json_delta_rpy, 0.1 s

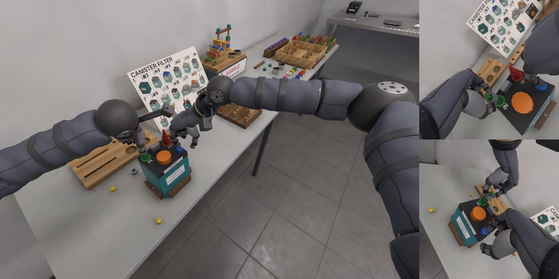R 534 30 192, -1 0 -100, 28 96 0, 17, tips 15 24 124, 15 70 125, 7 43 74, -10 40 66, -22 39 60. L 524 163 203, 0 0 -100, -94 -35 0, 10, tips 15 -28 124, 15 -64 125, 7 -44 71, -10 -40 63, -21 -39 56. Base. Head -6 46. Camera 131 -8 622, 69 -7 -72, -10 -99 0

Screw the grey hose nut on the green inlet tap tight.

{"left": {"rotation": {"roll": 0.0, "pitch": 0.0, "yaw": -10.0}, "grip": 0.00, "ring": {"ring_x": 0.0, "ring_y": 0.1, "ring_z": -1.4}}}
